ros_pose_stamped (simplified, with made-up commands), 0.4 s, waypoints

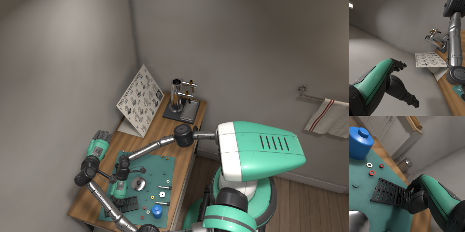R 556 133 846, 15 13 -98, -28 96 8, 13, tips 15 27 124, 15 67 125, 6 44 74, -10 40 66, -22 39 60. L 643 32 1162, 42 -50 -76, 14 86 -49, 96, tips 15 12 123, 21 -106 124, 4 -106 125, -13 -107 122, -28 -104 102. Base. Camera 169 501 2084, 18 -62 -76, -95 -30 2
right_pose: {position: {x: 0.5556, y: 0.1328, z: 0.8459}, orientation: {x: -0.135, y: 0.986, z: 0.055, w: 0.086}}
right_gripper: {position: 0.0133}
right_thumb: {thumb_x: 0.0148, thumb_y: 0.0269, thumb_z: 0.1242}
right_index: {index_x: 0.0150, index_y: 0.0667, index_z: 0.1253}
right_middle: {middle_x: 0.0064, middle_y: 0.0436, middle_z: 0.0741}
right_ring: {ring_x: -0.0098, ring_y: 0.0402, ring_z: 0.0659}
right_little: {little_x: -0.0215, little_y: 0.0389, little_z: 0.0599}
left_pose: {position: {x: 0.6427, y: 0.0315, z: 1.1619}, orientation: {x: 0.010, y: 0.938, z: -0.265, w: 0.224}}
left_gripper: {position: 0.0960}
left_thumb: {thumb_x: 0.0150, thumb_y: 0.0120, thumb_z: 0.1231}
left_index: {index_x: 0.0211, index_y: -0.1057, index_z: 0.1242}
left_middle: {middle_x: 0.0040, middle_y: -0.1062, middle_z: 0.1253}
left_ring: {ring_x: -0.0125, ring_y: -0.1069, ring_z: 0.1215}
left_little: {little_x: -0.0282, little_y: -0.1044, little_z: 0.1022}
base: {forward: 0.0000, left: 0.0000, turn_left: 0.000}

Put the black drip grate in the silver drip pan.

right_pose: {position: {x: 0.5571, y: 0.1391, z: 0.8453}, orientation: {x: -0.143, y: 0.984, z: 0.056, w: 0.089}}
right_gripper: {position: 0.0138}
right_thumb: {thumb_x: 0.0145, thumb_y: 0.0265, thumb_z: 0.1245}
right_index: {index_x: 0.0148, index_y: 0.0671, index_z: 0.1253}
right_middle: {middle_x: 0.0063, middle_y: 0.0437, middle_z: 0.0737}
right_ring: {ring_x: -0.0094, ring_y: 0.0403, ring_z: 0.0660}
right_little: {little_x: -0.0208, little_y: 0.0388, little_z: 0.0593}
left_pose: {position: {x: 0.6424, y: 0.0305, z: 1.1622}, orientation: {x: 0.010, y: 0.938, z: -0.264, w: 0.224}}
base: {forward: 0.0000, left: -0.0001, turn_left: 0.000}
